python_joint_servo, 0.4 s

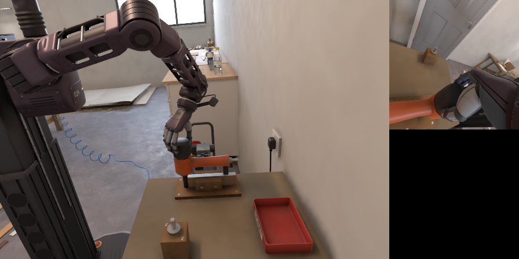R joints 109 14 -144 90 126 -80 -170, 430 -153 172, -1 0 -100, -76 -64 0, 49, tips 12 8 105, 18 69 106, 3 70 106, -11 65 102, -23 65 92. Torso joints 721. Base. Camera 398 -809 524, 11 90 -41, 98 -15 -9
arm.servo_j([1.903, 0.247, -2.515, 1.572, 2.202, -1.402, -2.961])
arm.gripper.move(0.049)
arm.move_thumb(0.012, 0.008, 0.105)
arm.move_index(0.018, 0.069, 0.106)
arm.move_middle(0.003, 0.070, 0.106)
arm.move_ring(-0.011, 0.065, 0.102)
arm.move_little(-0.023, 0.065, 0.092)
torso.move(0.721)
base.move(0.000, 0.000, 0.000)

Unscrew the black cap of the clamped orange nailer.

arm.servo_j([1.877, 0.305, -2.495, 1.501, 2.326, -1.417, -2.804])
arm.gripper.move(0.068)
arm.move_thumb(0.012, -0.002, 0.104)
arm.move_index(0.018, 0.079, 0.105)
arm.move_middle(0.003, 0.080, 0.105)
arm.move_ring(-0.011, 0.077, 0.102)
arm.move_little(-0.023, 0.075, 0.091)
